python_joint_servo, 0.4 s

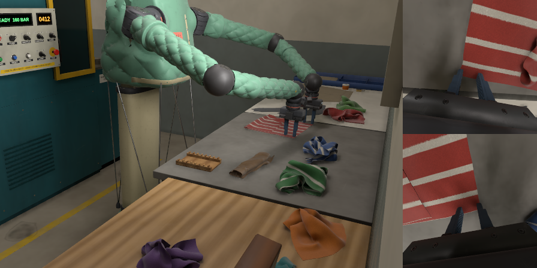R joints 71 20 -95 93 71 -80 -10, 723 81 819, -1 0 -100, 100 -7 -1, 32. L joints 69 55 -92 101 74 -74 -46, 740 332 820, -1 0 -100, -100 8 1, 32. Torso joints 756. Base. Camera 1228 -1631 1393, -48 82 -32, 86 51 2
right.servo_j([1.240, 0.341, -1.657, 1.626, 1.245, -1.397, -0.178])
right.gripper.move(0.032)
left.servo_j([1.213, 0.958, -1.608, 1.764, 1.296, -1.290, -0.798])
left.gripper.move(0.032)
torso.move(0.756)
base.move(0.000, 0.000, 0.000)

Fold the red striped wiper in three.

right.servo_j([1.235, 0.345, -1.660, 1.649, 1.237, -1.402, -0.158])
right.gripper.move(0.050)
left.servo_j([1.207, 0.972, -1.608, 1.787, 1.290, -1.289, -0.789])
left.gripper.move(0.050)
